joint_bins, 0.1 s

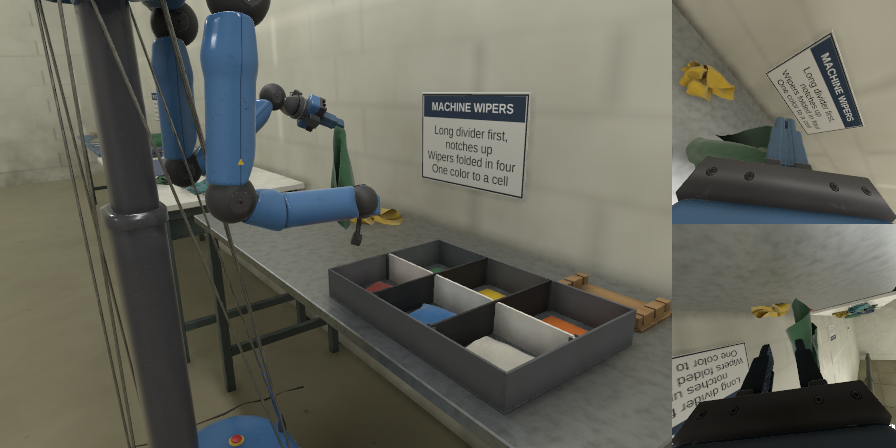R joints -2 -14 100 69 -56 -82, 454 -31 160, 51 79 -34, -84 54 -1, 32. L joints -5 -10 139 3 -64 -132, 523 170 375, 90 -11 -41, 23 -68 70, 2. Torso joints 815. Base. Camera -281 -1105 512, 50 82 -29, 85 -53 -5

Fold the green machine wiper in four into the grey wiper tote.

128 128 128 128 128 128 87 128 128 128 128 128 128 0 128 128 128 128
